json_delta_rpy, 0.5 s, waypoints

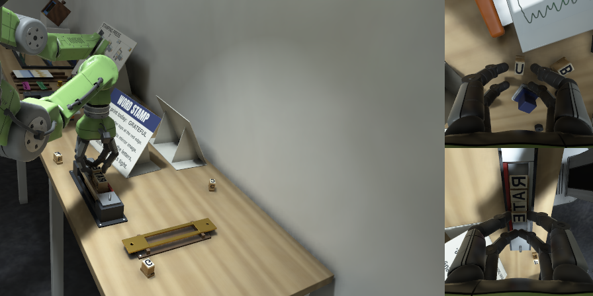R 356 -1 74, 0 0 -100, -98 19 0, 19, tips 18 -17 146, 18 18 146, -18 4 146, -18 -7 146. L 566 404 32, -1 0 -100, 51 86 -1, 35, tips 18 26 146, 18 -25 146, -18 -25 146, -18 24 146. Base. Camera -80 -794 600, 69 59 -43, 70 -69 18

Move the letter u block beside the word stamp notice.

{"right": {"position": {"x": 0.1, "y": -0.2, "z": -7.0}, "rotation": {"roll": 0.0, "pitch": -0.1, "yaw": 0.0}, "grip": 0.03, "thumb": {"thumb_x": 0.0, "thumb_y": 10.5, "thumb_z": -3.8}, "index": {"index_x": 0.0, "index_y": -16.2, "index_z": -5.7}, "middle": {"middle_x": 0.0, "middle_y": -15.1, "middle_z": -7.6}, "ring": {"ring_x": 0.0, "ring_y": 13.5, "ring_z": -6.8}}, "left": {"position": {"x": -0.3, "y": 0.2, "z": -5.6}, "rotation": {"roll": 0.0, "pitch": -0.2, "yaw": 0.0}, "grip": 0.15, "thumb": {"thumb_x": 0.0, "thumb_y": -9.5, "thumb_z": 0.7}, "index": {"index_x": 0.0, "index_y": 8.0, "index_z": 0.4}, "middle": {"middle_x": 0.0, "middle_y": 8.6, "middle_z": 0.5}, "ring": {"ring_x": 0.0, "ring_y": -7.6, "ring_z": 0.4}}, "base": {"forward": 0.1, "left": 0.1, "turn_left": 0.0}}
